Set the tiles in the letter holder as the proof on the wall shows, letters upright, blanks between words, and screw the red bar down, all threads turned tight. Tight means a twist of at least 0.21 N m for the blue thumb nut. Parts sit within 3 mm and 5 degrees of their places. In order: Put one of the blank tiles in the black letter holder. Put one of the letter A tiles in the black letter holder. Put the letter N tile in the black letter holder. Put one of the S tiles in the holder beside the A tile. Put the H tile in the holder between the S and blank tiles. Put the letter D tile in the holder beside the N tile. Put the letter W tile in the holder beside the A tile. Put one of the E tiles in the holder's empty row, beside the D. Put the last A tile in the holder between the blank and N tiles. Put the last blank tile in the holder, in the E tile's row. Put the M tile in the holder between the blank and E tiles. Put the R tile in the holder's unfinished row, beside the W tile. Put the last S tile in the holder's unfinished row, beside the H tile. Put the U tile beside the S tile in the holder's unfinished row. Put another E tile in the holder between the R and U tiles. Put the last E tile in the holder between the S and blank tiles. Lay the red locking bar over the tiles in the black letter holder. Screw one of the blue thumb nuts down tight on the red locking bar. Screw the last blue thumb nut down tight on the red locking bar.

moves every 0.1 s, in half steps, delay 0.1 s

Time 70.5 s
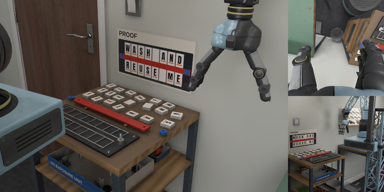C524 R565570427499600501411499546152t500408676i530590678m500590678r470590678e491427375

hold
B495500506
B483500519
R498498499 B472499533
B469499537
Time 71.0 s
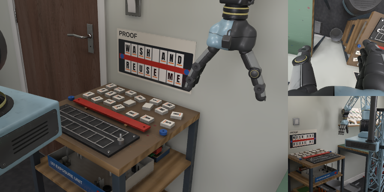C524 R558570428499600501409499541152t500408676i530590678m500590678r470590678e487427373

R497500501 B477499527
hold
R504502501
hold
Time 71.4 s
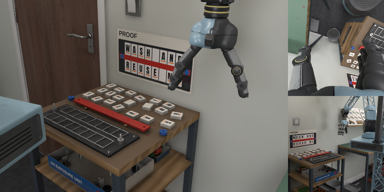C524 R552570430499600501407499537152t500408676i530590678m500590678r470590678e484427371

hold
hold
hold
hold
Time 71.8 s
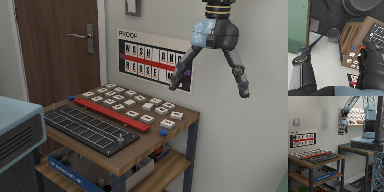C524 R552570430499600501407499537152t500408676i530590678m500590678r470590678e484427371

Ri500504498r500504498
Ri500515493r500515493
Ri500524487r500524487
Ri500527483r500527483
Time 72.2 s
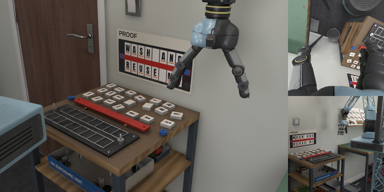C524 R552570430499600501407499537152t500408676i530604672m500590678r470604672e484427371

Ri500520485r500520485
hold
hold
hold
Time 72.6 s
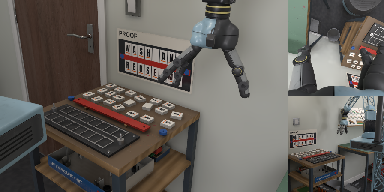C524 R552570430499600501407499537152t500407676i530624657m500590678r470624657e484427371

R497488503t500501500m500499500
R490478509t500504500m500496500
R479476520500502500500t500508500m500493500
R468482530500504500500t500510500m500491500
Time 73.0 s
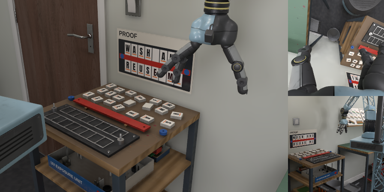C524 R550567432499600501407499537150t500412676i530624657m500585679r470624657e481426371

R459486542500506500500t500510500m500490500
R450488549500506500500t500509499m500490499
R446490554500506500500t500507499m500490499
R443492555500506500500t500506500m500490500
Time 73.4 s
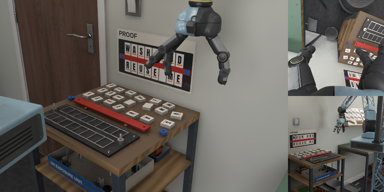C524 R540564442500600501409499542125t500424676i530624657m500572678r470624657e476423375

R443496555500506500500t500506500m500490500
R443498555500506500500t500507500m500489500
R445500557500506500500t500508500m500489500
R445500557500504500500t500508500m500489500
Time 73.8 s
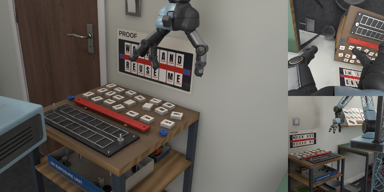C524 R528564454500600500411500546105t500431676i530624657m500559678r470624657e472423381

R445502557500504500500t500508500m500489500
R443504555502506501500t500509500m500488500
R443506555502506501500t500509500m500488500
R443508555500506500500t500509500m500488500
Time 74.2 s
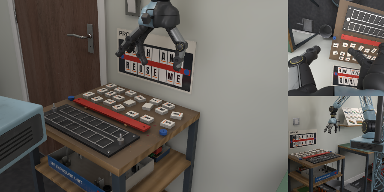C524 R516564466500600501413500550081t500440676i530624657m500545678r470624657e470423387

R445510557500506500500t500509500m500495500
R445512557502506501500t500509500m500495500
R445514556502506501500t500510500m500496500
R443514555t500510500
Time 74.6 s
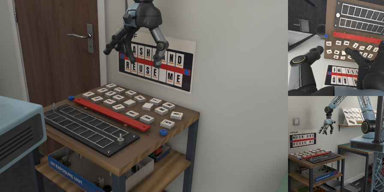C524 R504567478500600500416500554063t500450676i530624657m500537678r470624657e468424395

R443516557500504500500t500511500
R443518557500506500500t500503499i500500501m500495499r500500501
R445520556502506501500t500510498i500497503m500483496r500497503
R445518557502506501500t500503499i500500501m500501500r500500501
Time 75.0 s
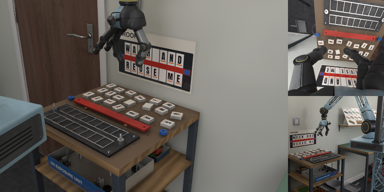C524 R492571490500600500418500557047t500459676i530624657m500530677r470624657e467427404

R443518555500506500500t500503500
R443518555500506500500i500501499r500501499
R449516553502504501500
R454514546502504501500i500502498r500502498
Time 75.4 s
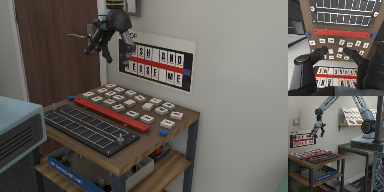C524 R481575502500600500420500561050t500462675i530622659m500535678r470622659e465431414

R464512537502504501500
R472512526
R486508514
R496504505
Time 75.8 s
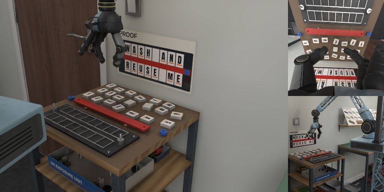C524 R475577508500600500422500562050t500462676i530622659m500535678r470622659e464434419

hold
R500500500
hold
hold
R503496503500502500500t500501500i500502498m500499500r500502498
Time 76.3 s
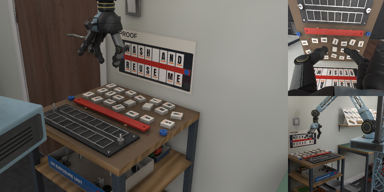C524 R474577508500600500422500562050t500462676i530622659m500535678r470622659e464434419

R508496507t500504500m500495500
R516514519500502500500
R525538529500502500500t500501500m500500501
R534562539500504500500t500506499i500502498m500492498r500502498
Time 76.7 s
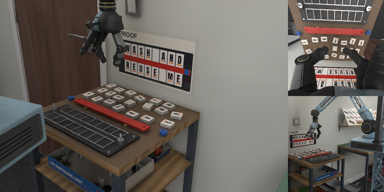C524 R477579511500600500422500563043t500465676i530621660m500531678r470622660e467437423

R537576543500504500500t500501500i500503497m500499500r500503497
R538586545501504498500t500502500m500497499
R538592545501504498500i500505496m500502501r500505496
R536596545503504499500
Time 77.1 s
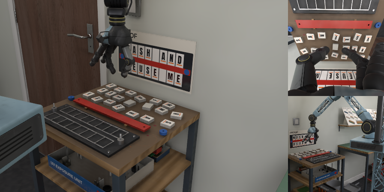C524 R485596520500600499424500566038t500467675i530621660m500528677r470621660e474451436

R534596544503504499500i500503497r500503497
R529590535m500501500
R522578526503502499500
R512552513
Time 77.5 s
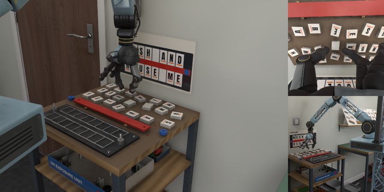C524 R492616528500600499426500567039t500468675i530624657m500530678r470624657e479467447

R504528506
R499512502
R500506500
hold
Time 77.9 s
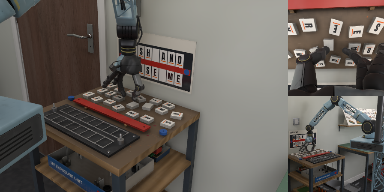C524 R493622530500600500427500568039t500468675i530624657m500530678r470625657e479470449

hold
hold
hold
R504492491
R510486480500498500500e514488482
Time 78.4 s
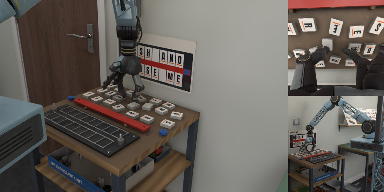C524 R493622529500600500426500568039t500468675i530624657m500530678r470625657e479469448

R516490472500496500500
R517502468
R512508477
R507508488
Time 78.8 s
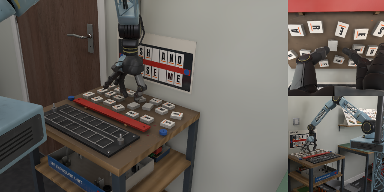C524 R496621524500600500425500566039t500468675i530625657m500530678r470625657e482467445

R504506495
R501504498
R500500500500498500500
hold
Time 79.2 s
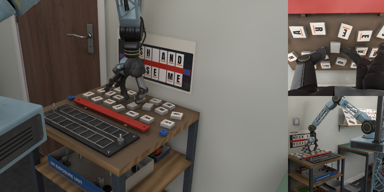C524 R496622523500600501425500566039t500468675i530625657m500530678r470625657e483467445

hold
R503508499
R503518497
R503528497
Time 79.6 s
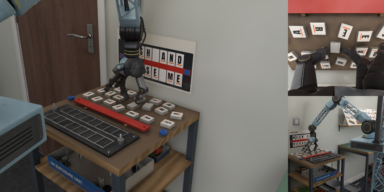C524 R497623523500600501425500566039t500468675i530625657m500530678r470625657e483468445

R501530498
R500522500
R499512502500500500500
R500504500
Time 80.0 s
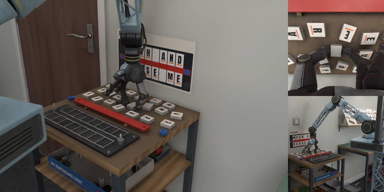C524 R497628522500600500425500566039t500468675i530625657m500530678r470625657e484471447

hold
Rt500500501
Rm500501501
hold
R500504500
Rt500501500m500499500
Rt500505500m500495500
R500502500
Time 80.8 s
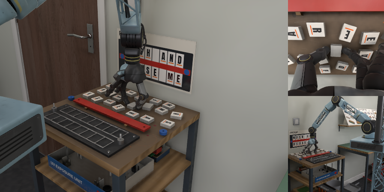C524 R497628522500600500425500566038t500468676i530625657m500530678r470625657e484471447

Rt500505500
Rt500503499m500496499r500499501
Rt500508497i500494505m500488496r500494505
R500500500t500513495i500493506m500480493r500493506
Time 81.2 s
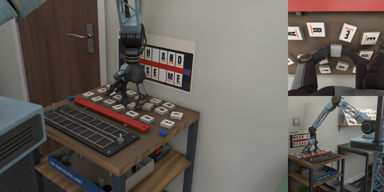C524 R497628522500600500425500566032t500471676i530623658m500526678r470623658e484471447

R498484499t500514495i500492506m500479492r500492506
R497466497t500514496i500492506m500479493r500492506
R492458488i500492506r500492506
R482464475500498500500i500492505r500492505
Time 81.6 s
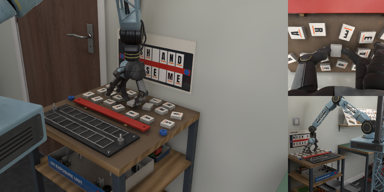C524 R496623521500600500425500566030t500472675i530613666m500526677r470613666e483467444

R460472449i500492505r500492505
R440476424500496500500i500492505r500492505
R427482404i500492505r500492505
R421490395497496501500i500492504r500492504
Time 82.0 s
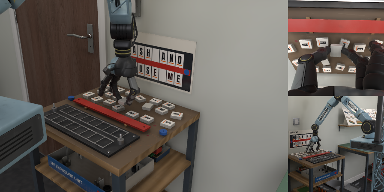C524 R485617507501600501423500564030t500472675i530603672m500526677r470603672e476454438

R418498394497496501500i500493503r500494503
R420504399499496502500i500495502r500495502
R432510412499496502500
R448514432
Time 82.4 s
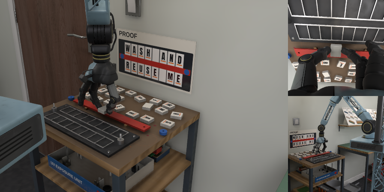C524 R468618486500600501421499562030t500472675i530596675m500526677r470596676e466445433

R471514460497498501500
R487512484i500498501r500499501
R497508497
hold
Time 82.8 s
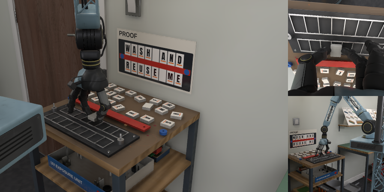C524 R464621481500600500421500561030t500472675i530595676m500526677r470595676e464444434

hold
hold
hold
R499506502
R499512504500502500500
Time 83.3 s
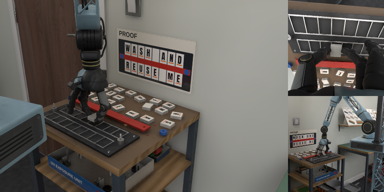C524 R464621481500600500421500561030t500472675i530594676m500526677r470595677e464445435

R499518504
R499520502
R500516500
R500508500
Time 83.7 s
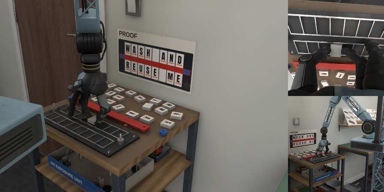C524 R463625481500600500421500562030t500472675i530594676m500526677r470595677e464447438

R500502500
R500502500
hold
hold
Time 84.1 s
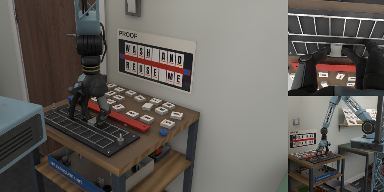C524 R463625481500600500421500562030t500472676i530594676m500526677r470595677e464448438

hold
R500500500t500507498m500489497
R500498500t500499500m500499500
Rm500501500
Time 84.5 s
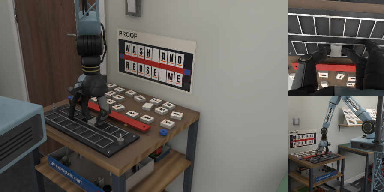C524 R463625481500600500421499562032t500471676i530594676m500526678r470595677e464448438

hold
Rt500499500
R500496500m500501500
R500482500t500496500m500503500
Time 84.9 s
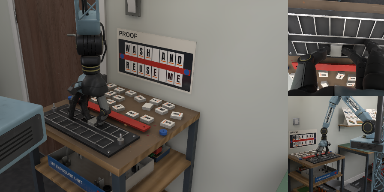C524 R463625481500600500421500562035t500470676i530594676m500528678r470595677e464447438

R500470500m500504500
R503466510i500511494m500503500r500511494
R507468525i500517491r500517491
R515476553t500499500i500517490r500521487
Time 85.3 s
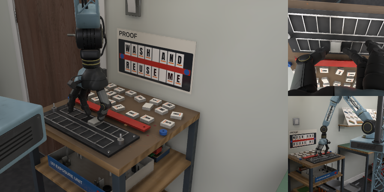C524 R464618484500600500421500562042t500467676i530604672m500531678r470605672e464444434

R521484582i500515490r500517487
R528492608500502500500i500513491r500510492
R532498625i500510493r500508493
R534502630500502500500i500506495
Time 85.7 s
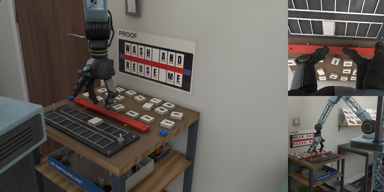C524 R470616505500600500422500562042t500466676i530622659m500532678r470621660e469451439

R533506632501502498500
R533512627501502498500i500502498r500502499
R530518620i500503497
R526520597503502499500
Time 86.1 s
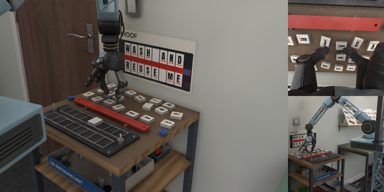C524 R477618532499600499423500563042t500466676i530622659m500532678r470625657e472466451

R518520572
R510516540i500504496
R507512516
hold
